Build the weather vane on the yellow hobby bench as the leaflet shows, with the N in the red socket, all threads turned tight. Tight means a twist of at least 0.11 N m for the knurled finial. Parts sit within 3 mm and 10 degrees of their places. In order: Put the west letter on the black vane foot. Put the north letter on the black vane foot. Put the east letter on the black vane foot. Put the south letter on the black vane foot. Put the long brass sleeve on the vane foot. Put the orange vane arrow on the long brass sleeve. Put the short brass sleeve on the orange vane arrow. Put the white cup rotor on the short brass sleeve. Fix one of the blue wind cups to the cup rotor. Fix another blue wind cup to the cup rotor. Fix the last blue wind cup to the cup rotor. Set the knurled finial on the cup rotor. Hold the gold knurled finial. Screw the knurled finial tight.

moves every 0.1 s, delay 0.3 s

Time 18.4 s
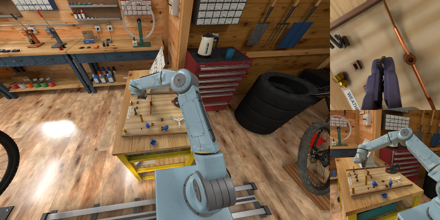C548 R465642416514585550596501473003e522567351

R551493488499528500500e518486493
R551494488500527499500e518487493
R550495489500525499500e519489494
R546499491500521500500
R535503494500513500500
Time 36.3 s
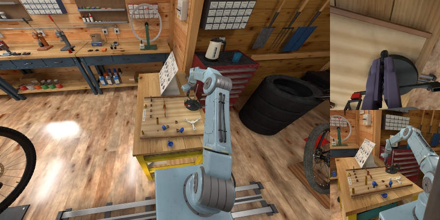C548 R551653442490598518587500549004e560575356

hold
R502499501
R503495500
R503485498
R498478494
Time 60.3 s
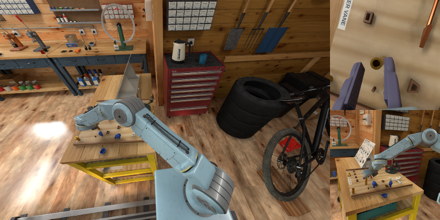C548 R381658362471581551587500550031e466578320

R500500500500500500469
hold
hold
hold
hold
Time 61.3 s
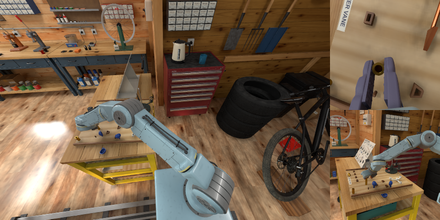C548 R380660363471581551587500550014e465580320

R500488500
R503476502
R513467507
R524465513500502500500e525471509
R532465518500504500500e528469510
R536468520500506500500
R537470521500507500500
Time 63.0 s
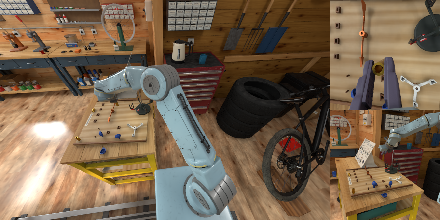C548 R422619387484581556596500527014e498547324

R539476523500507500500
R538478523500506499500e522494502
R536481522500505499500
R529489519500503500500
R519497514
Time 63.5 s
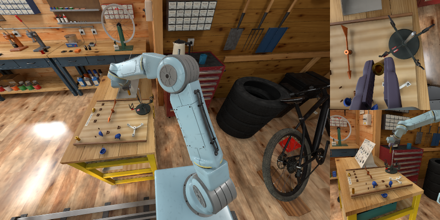C548 R444606400492581558599500513014e511540323

R509500508
hold
hold
hold
hold
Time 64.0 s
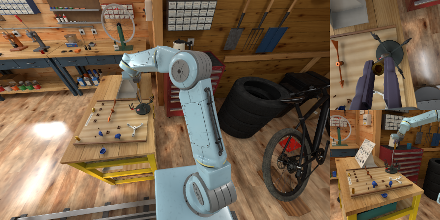C548 R457600408495581558600500509014e518538325

R499501502
R498501504
R497502505
R497502505
R498502505
R498502505
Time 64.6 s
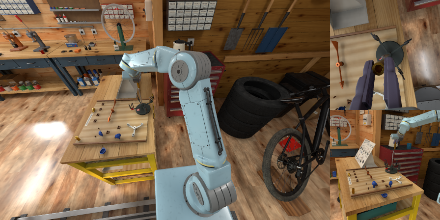C548 R457601409495581558600500509014e518539326

hold
R499502501
R499503500
R500505500
R500506499
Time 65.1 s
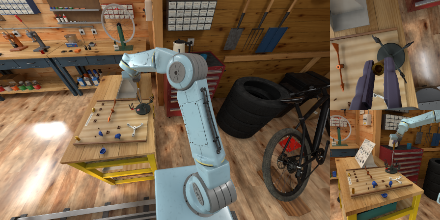C548 R456602412495581558600500509014e517541327

R500506499
R500505500
R500505500
R500505500
R500506500
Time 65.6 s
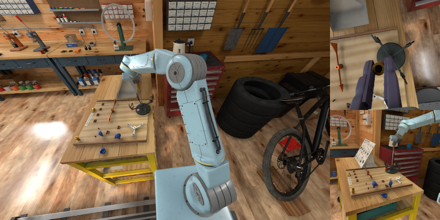C548 R455604411495581558600500509014e516541328

R500505500
hold
hold
R500510500
R500520500
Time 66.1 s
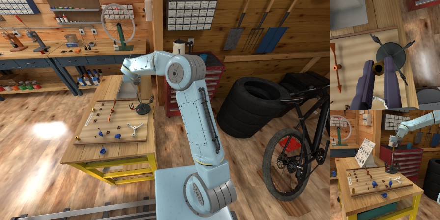C548 R456608412495581558600500509014e516542329

R500527500
R500529500
R500530500
R500530500
R500530499
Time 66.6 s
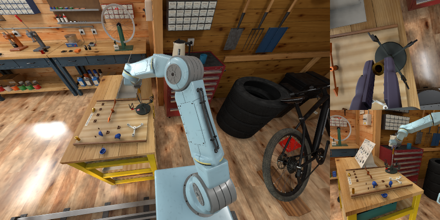C548 R455615412495581558600500509014e515544330

R500530500
R500530500
R500530500
R500523500e496510508
R500516500
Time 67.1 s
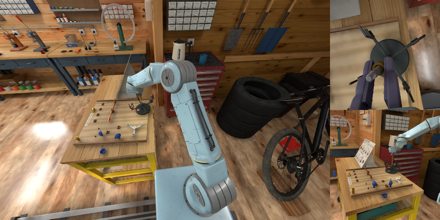C548 R455631412495581558600500509014e511549334

R500508500
hold
R500502500
hold
R500500500500500500500
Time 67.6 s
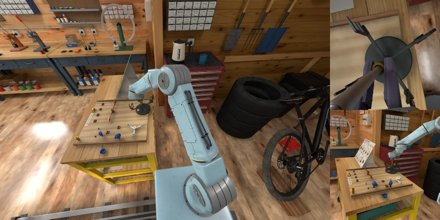C548 R455642412495581559600500509014e508554337

hold
hold
hold
R500500500500500500510
R500500500500500500509
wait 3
R501500500
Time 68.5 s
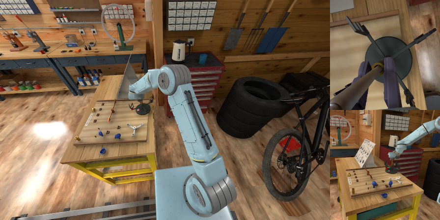C548 R455642412495581559600500509023e508554337

R502500499
R503493494
R502484487
R492478482500499500500
R480479480500498500512
R466491484501496500500
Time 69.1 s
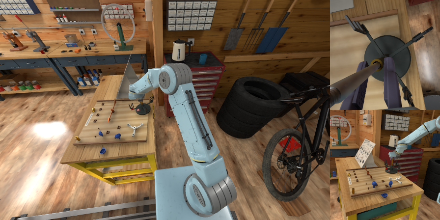C548 R456640410495581559600500509023e509552336

R455506490502493500500
R450517495502491500500
R451520498503491501500
R452522499503490501500
R453524499503490501500
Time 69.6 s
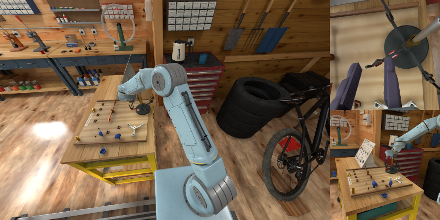C548 R440636402490580560599499517035e503550331

R453526500503490501500
R454526500503490501500
R456527501502490502500
R459527502502491502500e479541507
R469524503502494501500e483536505
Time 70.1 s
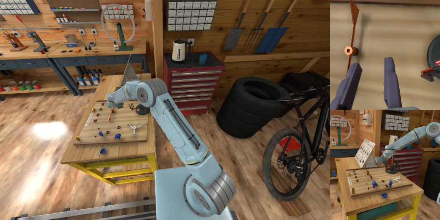C548 R414649401478576561594499534035e488566334

R480519503e488528503
R491510503e493516501
R497504501
hold
hold
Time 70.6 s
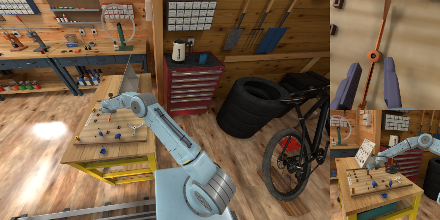C548 R398661402471575560590500544035e477585337

R498508501
R496514502
R493516504
R493513506
R494510506
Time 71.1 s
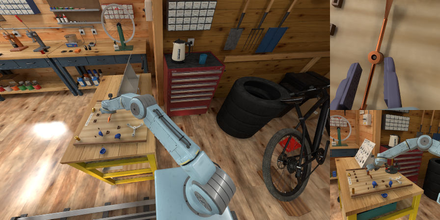C548 R397664403471574560590500544035e476588337

R495507504
R497503502
hold
hold
R500500500500500500465
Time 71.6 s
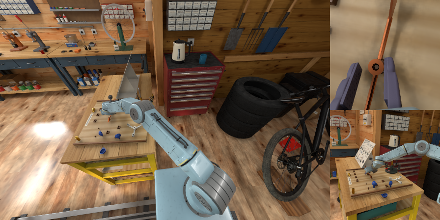C548 R394669405471574560590500544035e473597337

hold
hold
hold
hold
hold
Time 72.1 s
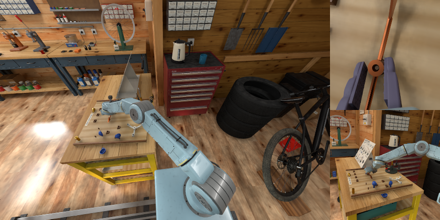C548 R394669405471574560590500544021e473597337

hold
hold
R500487500
R502474499
R510462495
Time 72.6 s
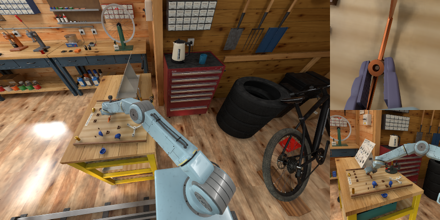C548 R394669405471574560590500544019e473597337

R518458490
R526456488
R531458488
R534460489e532451495
R536462490
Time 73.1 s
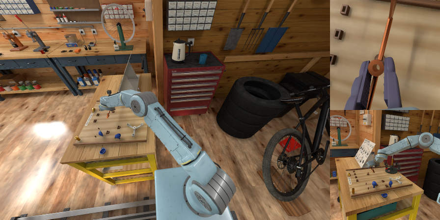C548 R399653402470574560590500544019e478583336

R538464491
R540465492
R541467494500502500500
R543469496500505500500
R545471497499512500500
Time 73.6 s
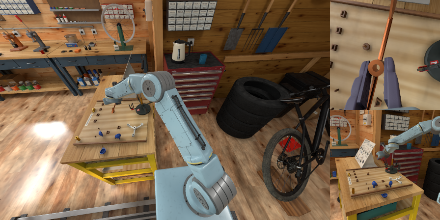C548 R418632397470574560590500544019e494557332

R547472498499520500500
R548474500500526499500
R548476501500530499500
R549478502500532500500
R550480503500533500500
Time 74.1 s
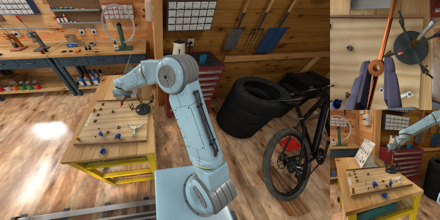C548 R442616395484574565597501524019e509540322

R550482503500533500500
R549483504499532500500
R550485505499532500500
R551486506500532500500
R551488506500533500500
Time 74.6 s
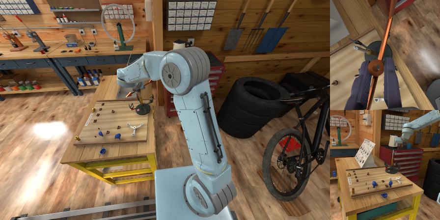C548 R469605396523575563594500466019e512533313

R550490507500533500500e504506513
R548493508500532500500
R544495509499529500500
R535496507499523500500
R524497505500516499500
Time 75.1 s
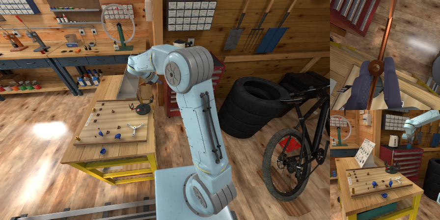C548 R496598399553575539558501419019e514533316

R512499502500508499500
hold
hold
hold
B500502500
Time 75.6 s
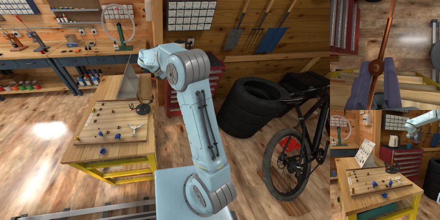C548 R510597402563575520530500405019e515537322

B500508500
B500517500
B500526500
B500534500
B500542500
B500548500
